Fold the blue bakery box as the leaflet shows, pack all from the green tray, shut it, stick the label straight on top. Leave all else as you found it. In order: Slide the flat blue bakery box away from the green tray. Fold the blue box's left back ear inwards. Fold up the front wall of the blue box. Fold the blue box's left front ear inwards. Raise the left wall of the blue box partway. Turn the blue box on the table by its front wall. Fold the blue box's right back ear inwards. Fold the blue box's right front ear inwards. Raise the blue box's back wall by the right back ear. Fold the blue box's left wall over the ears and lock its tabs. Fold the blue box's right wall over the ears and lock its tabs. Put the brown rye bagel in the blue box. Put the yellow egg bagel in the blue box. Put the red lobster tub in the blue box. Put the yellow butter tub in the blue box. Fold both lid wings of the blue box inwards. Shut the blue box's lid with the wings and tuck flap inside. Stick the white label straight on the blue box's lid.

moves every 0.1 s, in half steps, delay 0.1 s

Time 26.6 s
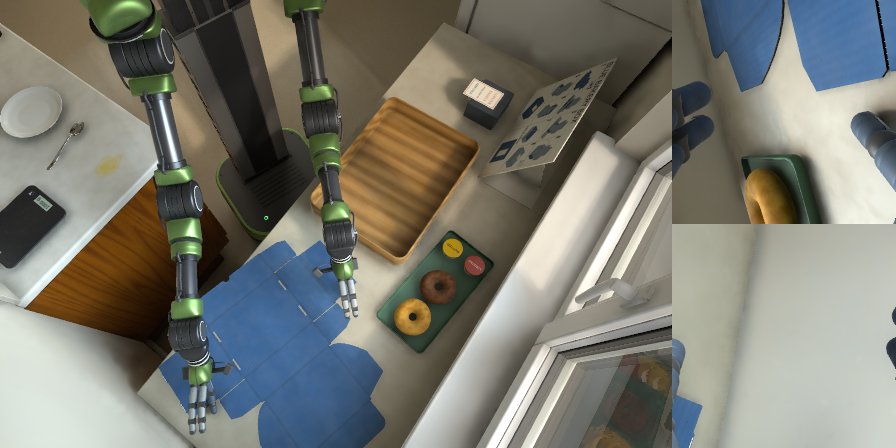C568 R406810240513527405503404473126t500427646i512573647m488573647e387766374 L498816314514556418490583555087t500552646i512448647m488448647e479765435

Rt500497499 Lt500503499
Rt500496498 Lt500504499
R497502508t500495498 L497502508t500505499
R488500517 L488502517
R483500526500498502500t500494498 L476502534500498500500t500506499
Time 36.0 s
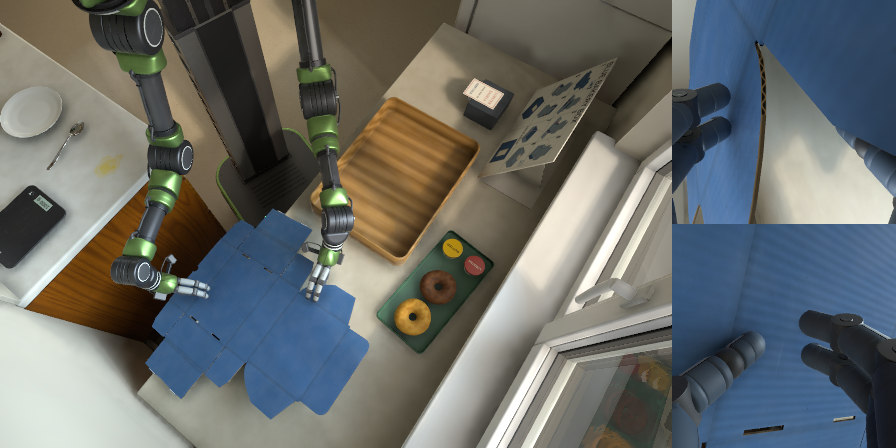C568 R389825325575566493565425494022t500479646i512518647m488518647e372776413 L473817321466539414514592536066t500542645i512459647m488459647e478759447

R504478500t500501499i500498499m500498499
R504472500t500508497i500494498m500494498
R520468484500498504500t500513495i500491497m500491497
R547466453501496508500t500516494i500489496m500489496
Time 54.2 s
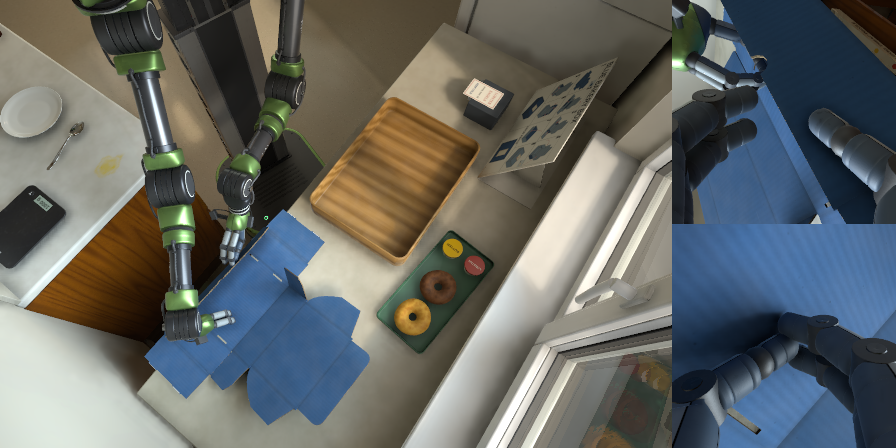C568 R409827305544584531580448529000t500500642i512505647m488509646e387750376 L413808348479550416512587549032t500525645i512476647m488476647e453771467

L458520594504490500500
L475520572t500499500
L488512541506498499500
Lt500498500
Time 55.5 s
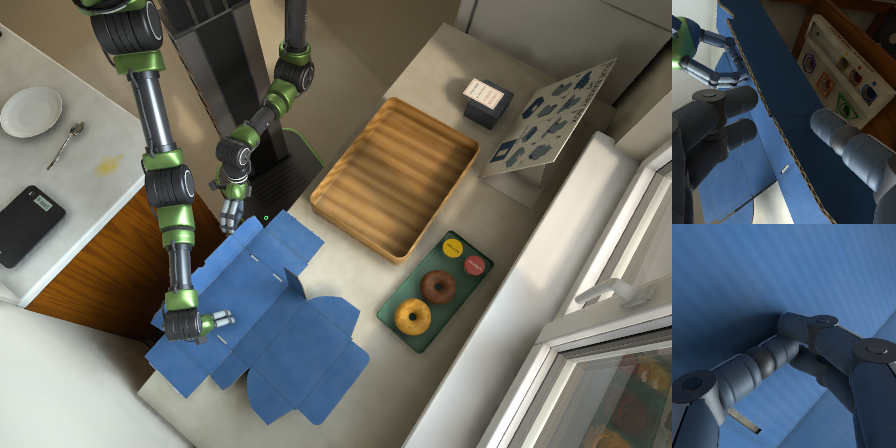C568 R409827305544584531580448529000t500500642i512505647m488509646e387750376 L412810373481550415511587548033t500526646i512476647m488476647e458779488

L571498497
L570498469
L562496446
L549494431
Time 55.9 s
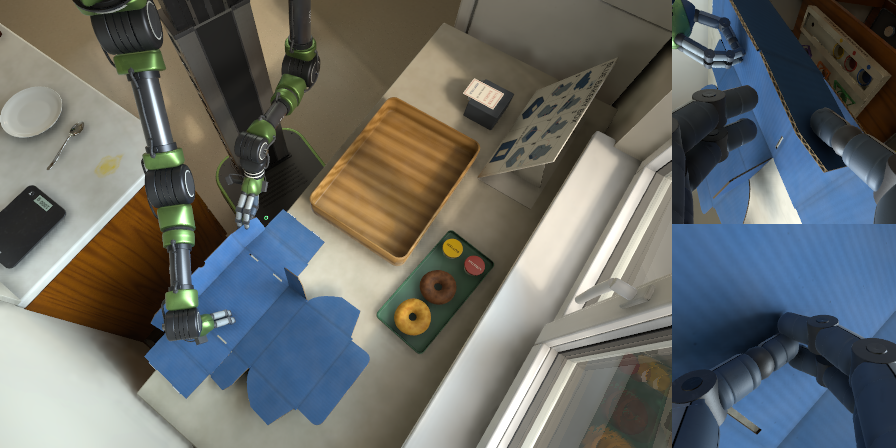C568 R409827305544584531580448529000t500500642i512505647m488509646e387750376 L423810374478550416512587549033t500526646i512476647m488476647e462780492

L532494421
L515492415
L491492415
L470490421t500500499
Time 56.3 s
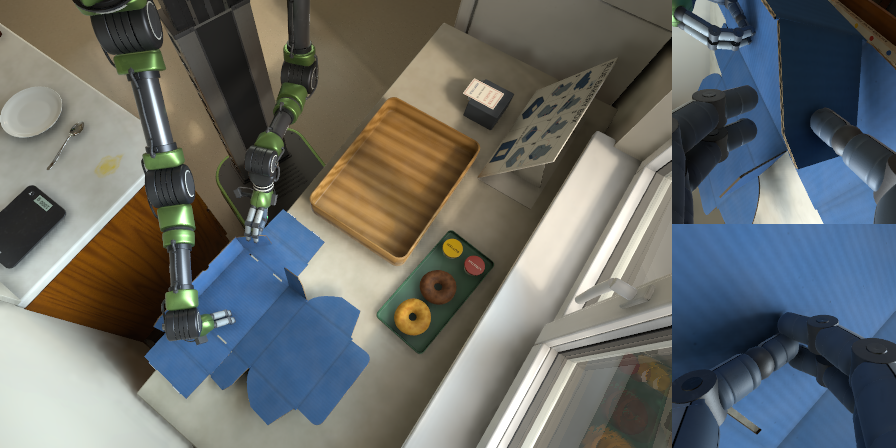C568 R409827305544584531580448529000t500500642i512505647m488509646e387750376 L430809362478550416512587549033t500526646i512476647m488476647e461778483

L451492431
L435494443t500499499
L422500454
L419504464t500499500
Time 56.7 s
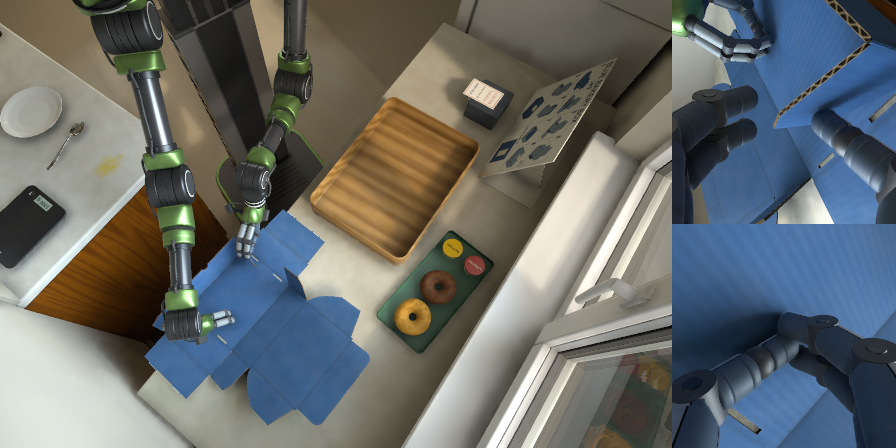C568 R409827305544584531580448529000t500500642i512505647m488509646e387750376 L423808350478550416512587549033t500526645i512476647m488476647e457773471

L440504478
hold
L488502497
Lt500500501
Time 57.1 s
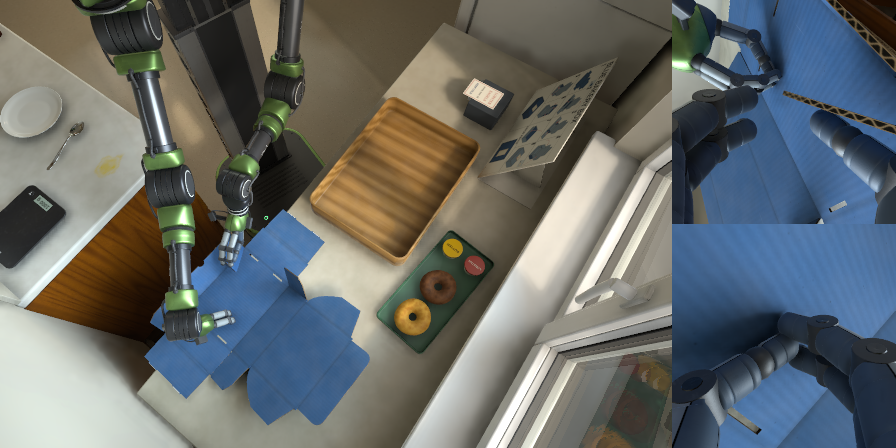C568 R409827305544584531580448529000t500500642i512505647m488509646e387750376 L413808346479550416512587549032t500525645i512476647m488476647e452769465

hold
hold
hold
L522466522498494500500t500503500i500498500m500498500
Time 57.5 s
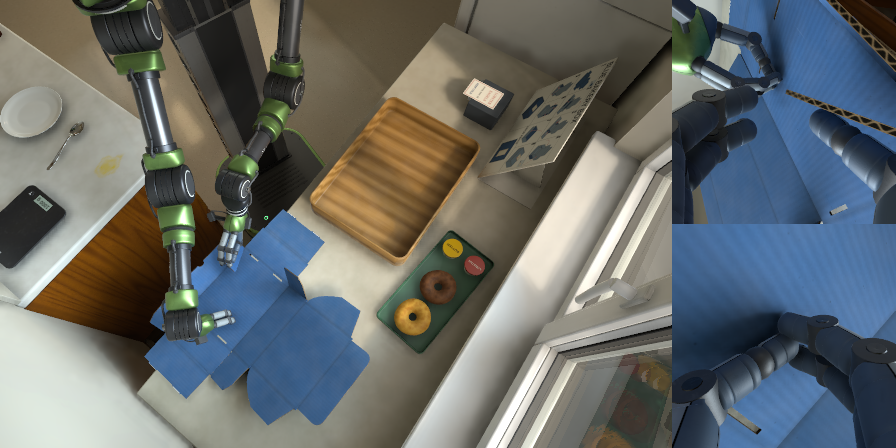C568 R409827305544584531580448529000t500500642i512505647m488509646e387750376 L412808345479550416512587549032t500525646i512476647m488476647e452769464

L544434543498488500500t500504500i500496500m500496500
L567422549500482500500t500506500i500496500m500496500
L586434541504478500500t500505500i500497500m500497500
L606462521508476501500t500506500i500495500m500495500
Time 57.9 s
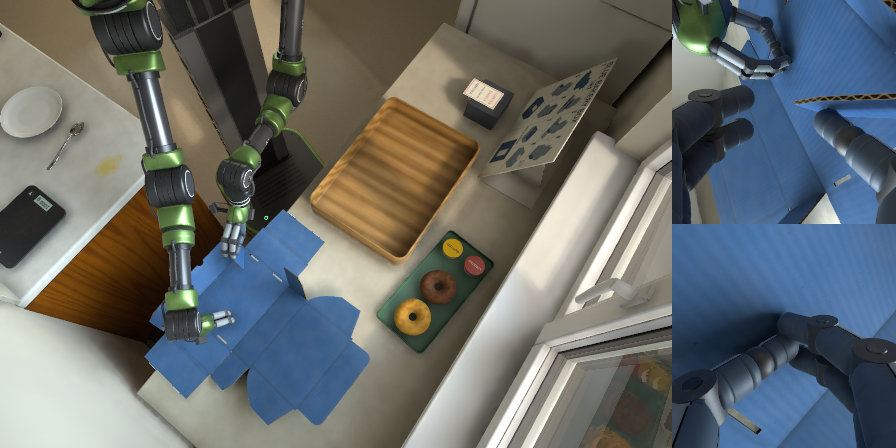C568 R409827305544584531580448529000t500500642i512505647m488509646e387750376 L418801350483550415510587549039t500529646i512473647m488473647e454772469

L622488504512474499500t500503500i500496500m500496500
L634506491514472499500t500504500i500494500m500494500
L636516486516472500500i500496500
L636522484518470500500t500505500i500495500m500495500
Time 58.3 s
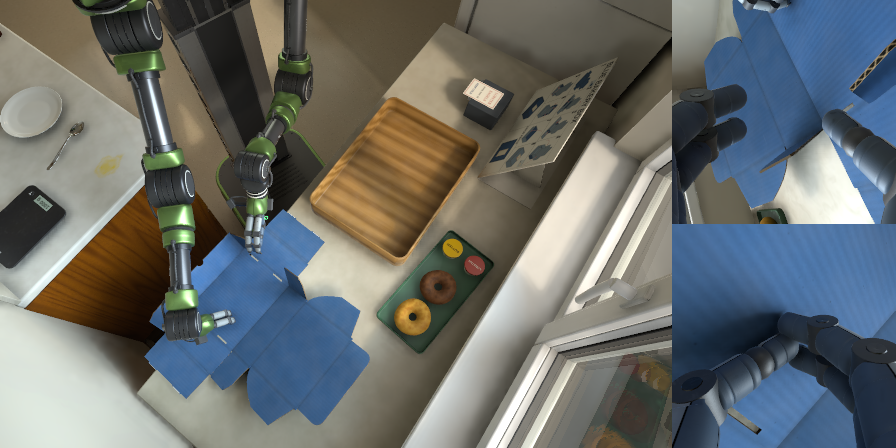C568 R409827305544584531580448529000t500500642i512505647m488509646e387750376 L436797352495554416503584554048t500534646i512468647m488468647e459773471

L635530482518470500500t500503500
R499520514 L627544479518470500500t500505500i500495500m500495500
R499516514 L619558476518470502500
R499514514 L607572475518470502500t500504500i500496500m500496500
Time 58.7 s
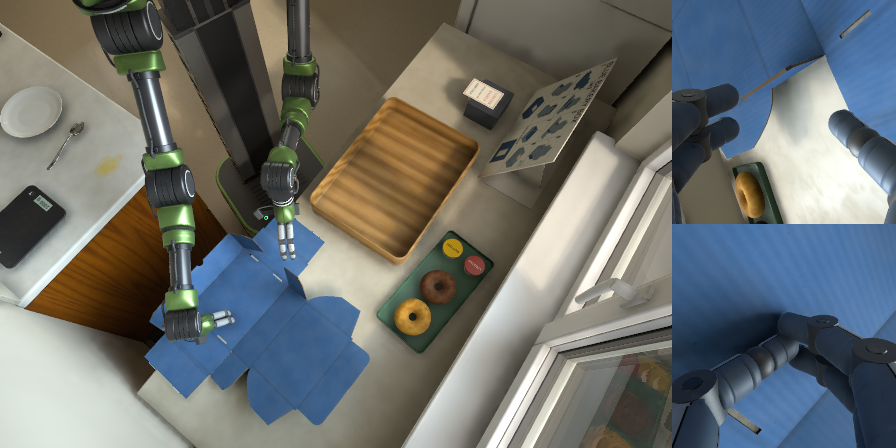C568 R409827305544584531580448529000t500500642i512505647m488509646e387750376 L459802349508563422493578562057t500538646i512464647m488463647e464771466

R499512514 L593580477518470502500i500497500m500497500
L562576486512478501500
R499512514 L533566495
L503544508
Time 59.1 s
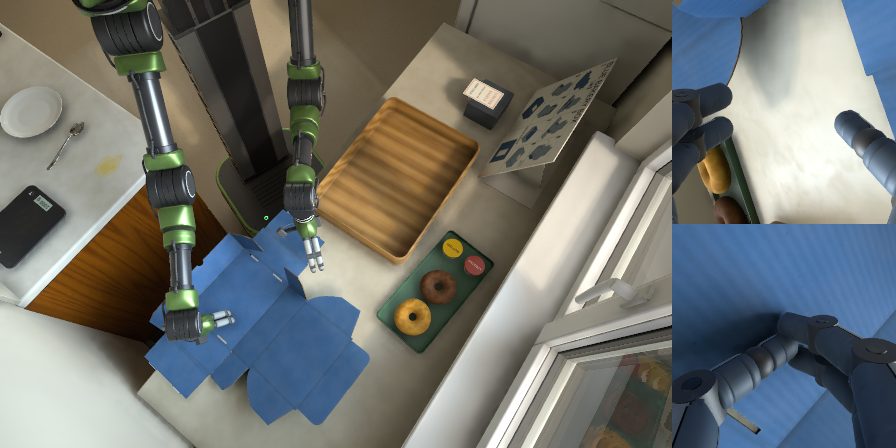C568 R409826305544584531580448529000t500500642i512505647m488508646e387751377 L475814345519570431481572567064t500541646i512460647m488460647e468767459

L486522519502498500500
L475506530500494500500
L470504537500490500500t500502500
L468502541500484500500t500503500
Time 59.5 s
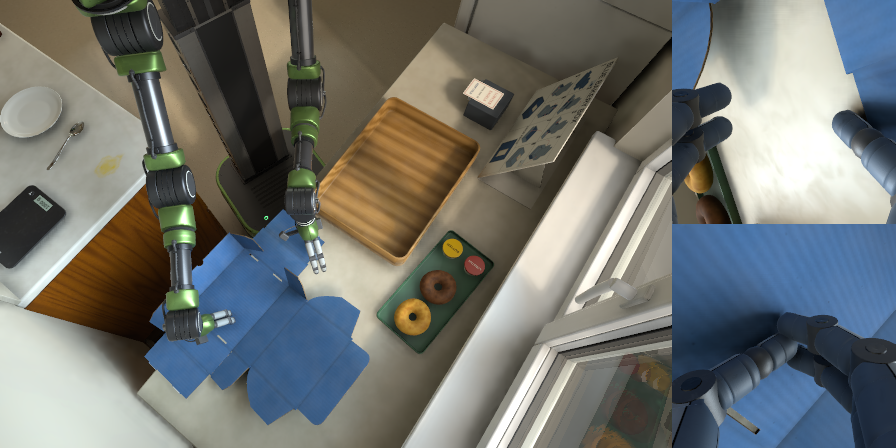C568 R409826305544585531580448529000t500499642i512505647m488508646e387751377 L474820347521571432479571567063t500540646i512460647m488459647e467768460

L466502541500482500500t500504500
L475502532t500505500
Lt500506500
hold
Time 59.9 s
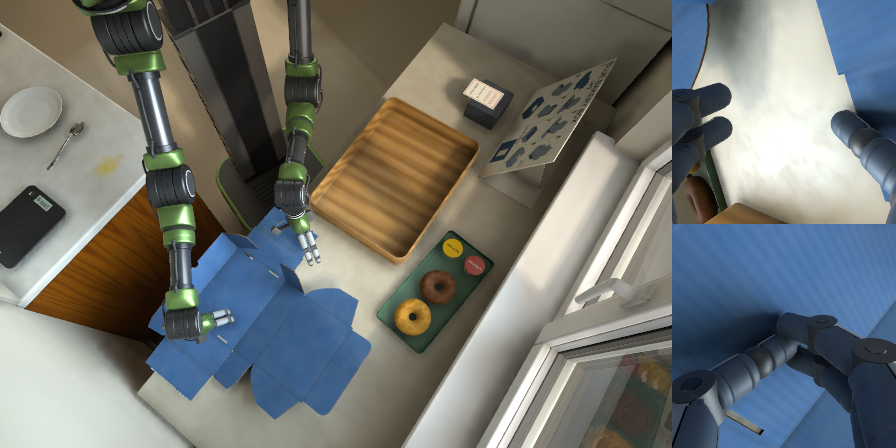C568 R409826306543584531580448529000t500499642i512505647m488507646e387751377 L470820353527570434474571565062t500539646i512459647m488459647e465771465

Lt500507500
hold
Lt500508500
L493490509500502500500t500507500i500501500m500501500
R499516508 L482468518498506500500
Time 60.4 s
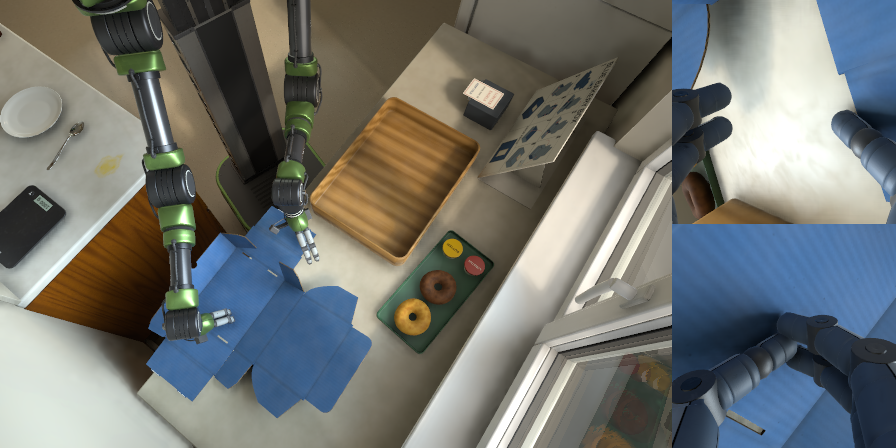C568 R409826306543584532580448529000t500499642i512505647m488507646e387751377 L469820354528570434473571565063t500539646i512459647m488459647e465771465

R499518508 L462456538494510499500t500499500
R501522508 L437464562490514497500t500490499i500505499m500505499
L419480580488516497500t500484498i500508499m500508499
L408492589486518497500t500481496i500512498m500512498
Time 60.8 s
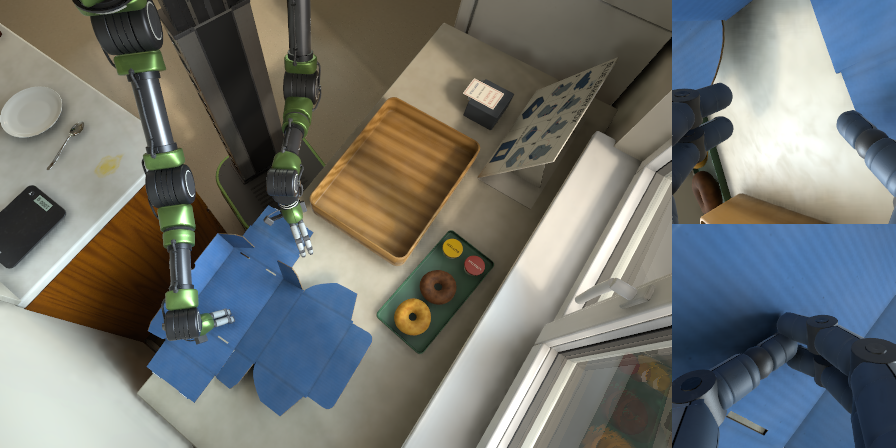C568 R409826306543584532580448529000t500499642i512505647m488508646e387751376 L464814359525568431476573564063t500541645i512461647m488461647e464774471

L406494591486518497500t500497501i500505501m500505501
L404496591486518497500t500500501i500501501m500501501
L404496593486518497500t500497501i500504500m500504500
L406500593486516497500t500500501i500501500m500501500
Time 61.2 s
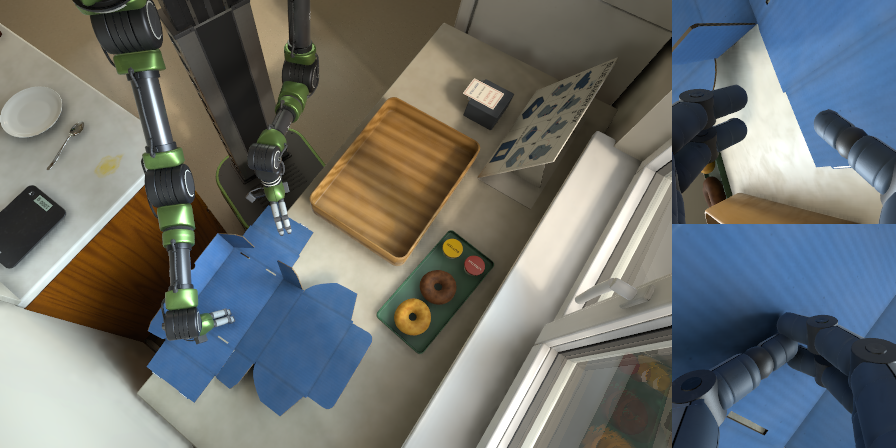C568 R409826306544584531580448529000t500500642i512505647m488508646e387750376 L446813376518561423485579560044t500529645i512468647m488468647e463780491

L412514592486518497500t500495499i500505499m500505499
L421534586488518499500t500500501i500502501m500502501
L440562572490516499500t500499500i500504500m500504500
L463592548492510499500i500500501m500500501
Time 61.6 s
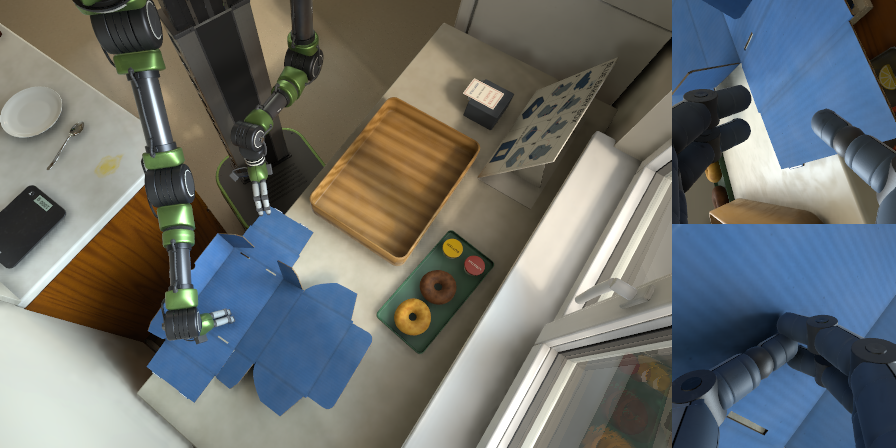C568 R409826306544584531580448529000t500500642i512505647m488508646e387750376 L433814389513556418492583555036t500526645i512472646m488472646e465781501

R501522508 L501590512496506500500t500494499i500504499m500504499
L545560468t500499500i500502500m500502500
L564504448498504500500t500501500
L551444453494508499500t500504501i500499501m500499501
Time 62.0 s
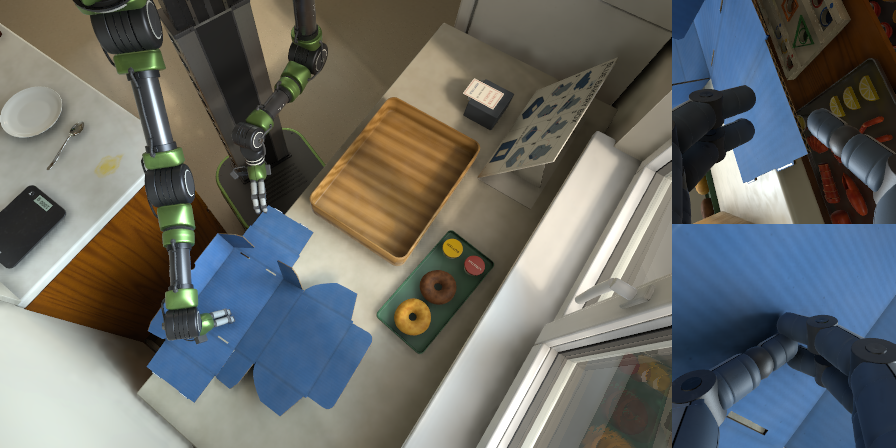C568 R409826306544584531580448529000t500500642i512505647m488508646e387750376 L431827393509553416495585553031t500523645i512475646m488475646e467781507

L528402461490514499500t500507500i500495500m500495500
L516382461486520501500t500507500i500494500m500494500
L511380449482526500500t500508500i500492500m500492500
L509386435480528500500t500507500
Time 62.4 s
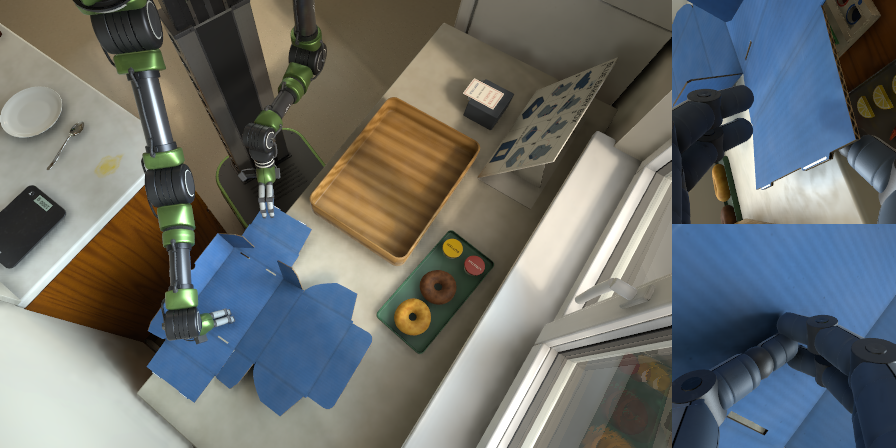C568 R409826306544584531580448529000t500500642i512505647m488508646e387750376 L437815386503549413498587549042t500531645i512472647m488472647e467781505

L504398422480528500500t500507500i500494500m500494500
L497412413480526502500t500505500
L491428409480522502500t500506500i500494500m500494500
L485444406479518504500
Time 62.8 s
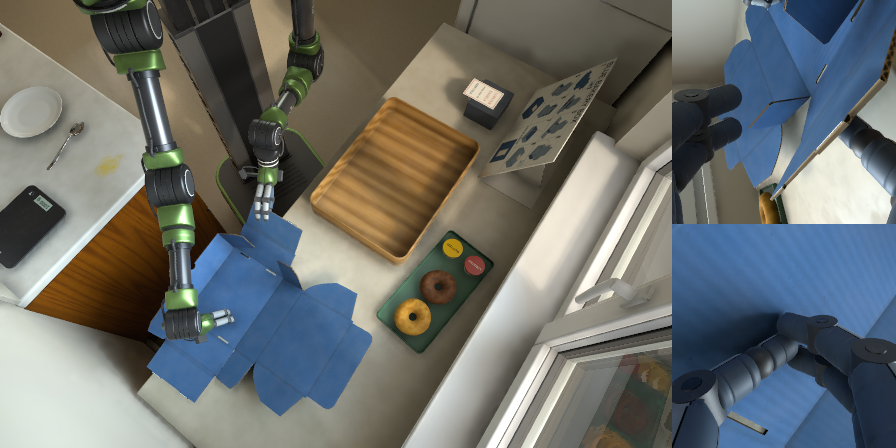C568 R409826306544584531580448529000t500500642i512505647m488508646e387750376 L437797374489539409505592539058t500540645i512465647m488465647e465781499

L478460403479512504500t500505500i500494500m500494500
L472476403481506504500
L464492402484504502500t500503500i500496500m500496500
L455508405488502503500t500501500i500498500m500498500
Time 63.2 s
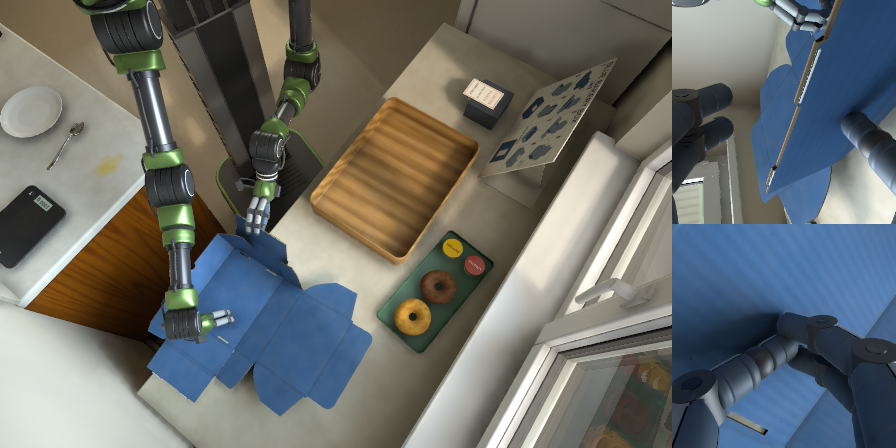C568 R409826306544584531580448529000t500500642i512505647m488508646e387750376 L434789359481528406506596528069t500546645i512460647m488459647e463779487

L458514423492500501500
L471512453t500499500
L497502494500496500500i500501500m500501500
L525488535502488500500t500495500i500504500m500504500
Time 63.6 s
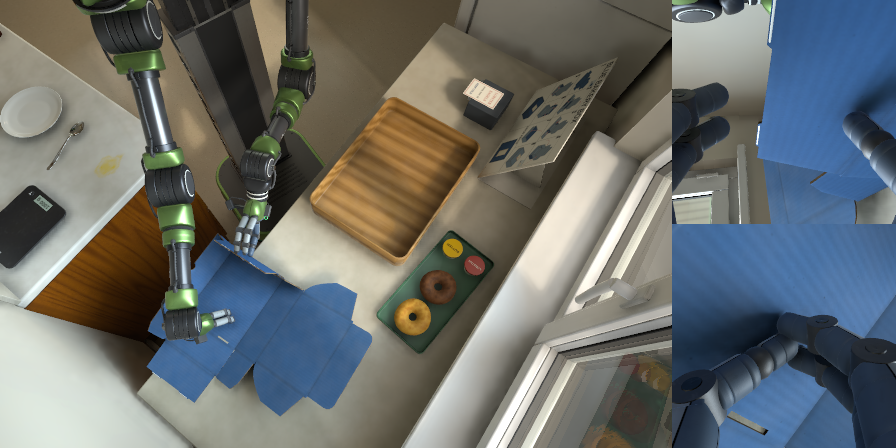C568 R408826306544584531580448529000t500500642i512505647m488508646e387750376 L428790346480523405505597522071t500546645i512458647m488458647e460776477

L546480565502480500500t500490500i500508500m500508500
L556480582502474500500t500484499i500512499m500512499
L559484588500468500500t500485498i500512498m500512498
L559488590500466500500t500484497i500513498m500513498
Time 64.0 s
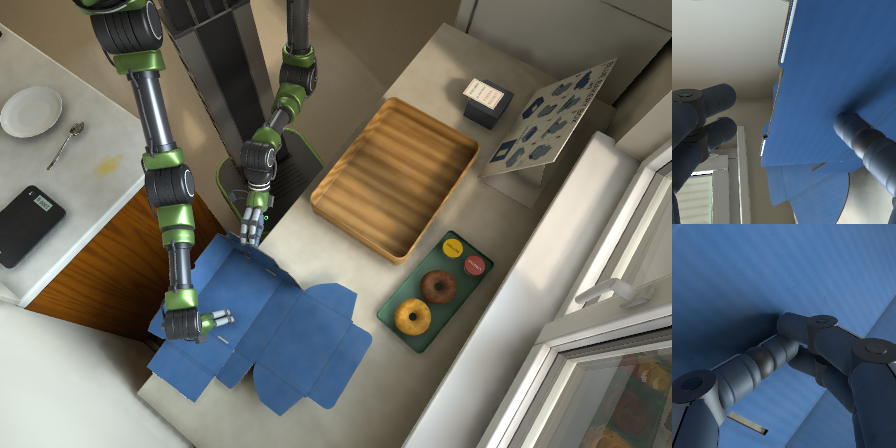C568 R408826306544584531580448529000t500500642i512505647m488508646e387750376 L433788354488524404503597524057t500538645i512464647m488464647e461778484

L559488590500462500500t500503501i500497501m500497501
L559486590500462500500
L549488575500466500500
L531492547
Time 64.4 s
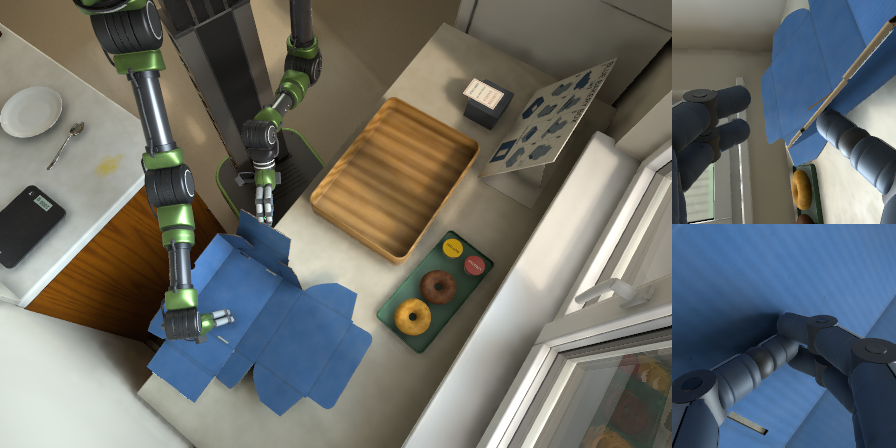C568 R408826306544584531580448529000t500500642i512505647m488508646e387750376 L443786369508524403498597524046t500532645i512469646m488469646e464781497

Lt500501500
hold
hold
hold
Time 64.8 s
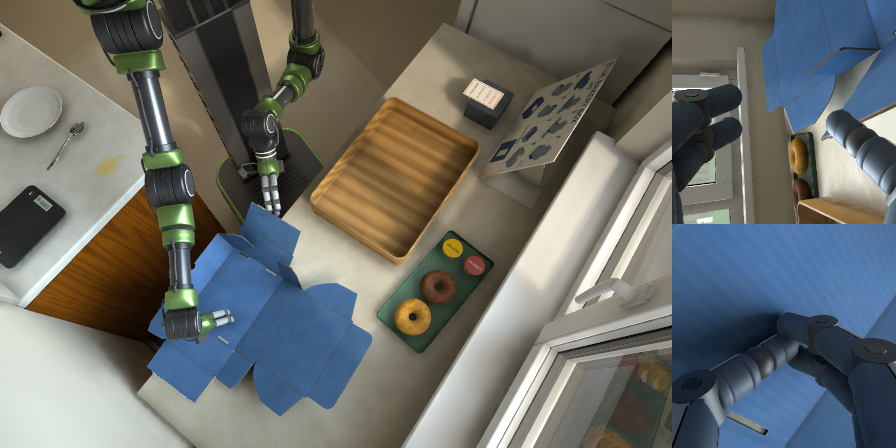C568 R408826306544584531580448529000t500500642i512505647m488508646e387750376 L447785375517524404496597524053t500536645i512466647m488466647e466781501

hold
hold
L500502496
L500504496
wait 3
R501478508502502504500 L511476487503492512500t500499500i500501500m500501500
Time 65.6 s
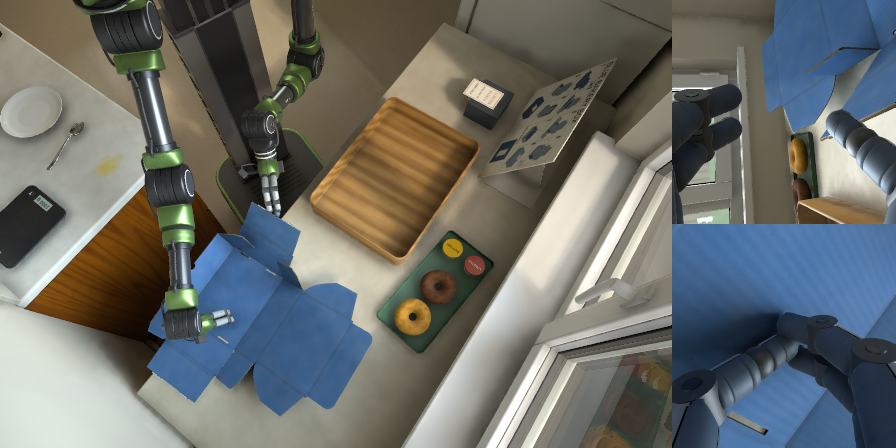C568 R409826306544584531580448529000t500500642i512505647m488508646e387750376 L447785375517524404496597524053t500536645i512466647m488466647e466781501

R498436504502504502500t500496502i500498499m500495500 L523452476505484527500
R485406488498514500500t500491503i500504500m500502500 L532434465506478535500t500496499i500504499m500504499
R469394473495526493500t500491503i500505500m500504500 L536434465508476539500t500499500i500501500m500501500
R454406475493538491500t500487502i500510500m500509500 L536438465508476539500t500499500
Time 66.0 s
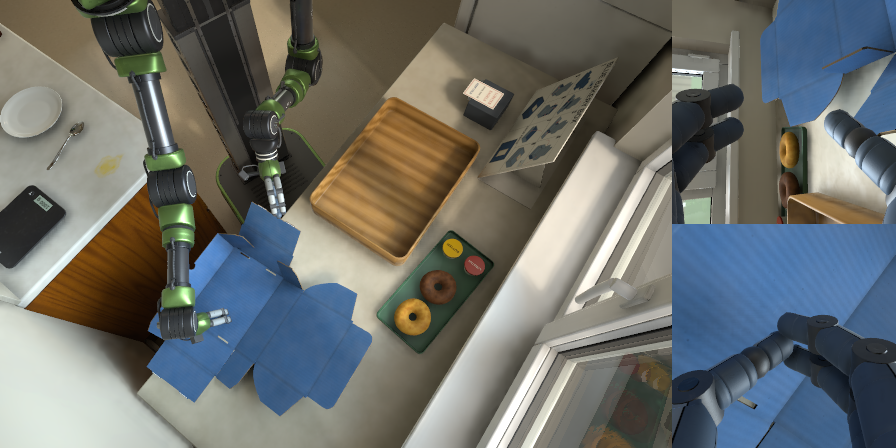C568 R408817304545585529582448526000t500495644i512506646m488506646e386753378 L451778370521530407480595526049t500534645i512468646m488468646e464781495

R446418482493544489500t500495501i500505500m500504500 L536446461508476539500i500500501m500500501
R440432500493546487500t500493500i500507500m500507500 L538456458508476539500
R436442516493546487500 L541464456508474541500i500501500m500501500
R434452537491546487500t500494500i500506500m500506500 L541470456508474541500t500499500
